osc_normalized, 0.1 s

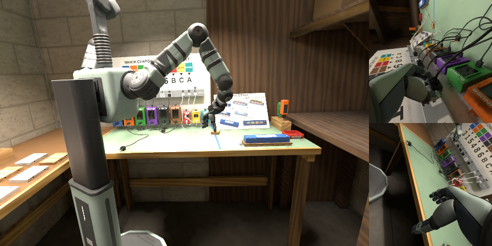R 332 -378 176, 0 0 -100, 43 90 0, 76, tips 13 -5 104, 18 83 105, 3 84 105, -10 84 102. L 530 391 290, 59 33 -74, -49 87 0, 20, tips 12 -20 105, 21 -53 106, 6 -54 106, -9 -37 47. Base. Camera -496 -771 447, 81 53 -25, 54 -84 -5

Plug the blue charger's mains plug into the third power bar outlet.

[0.000, 0.000, 0.000, 0.000, 0.000, 0.000, -0.89, 0.000, 0.000, 0.000, 0.000, 0.000, 0.000, 0.000, 0.000, 0.000, 0.000, 0.000, 0.000, 0.000, 0.000, 0.000, 0.000, 0.000, 0.000, 0.85, 0.000, 0.000, 0.000, 0.000, 0.000, 0.000, 0.000, 0.000, 0.000, 0.000, 0.000, 0.000, 0.000, 0.000, 0.000]
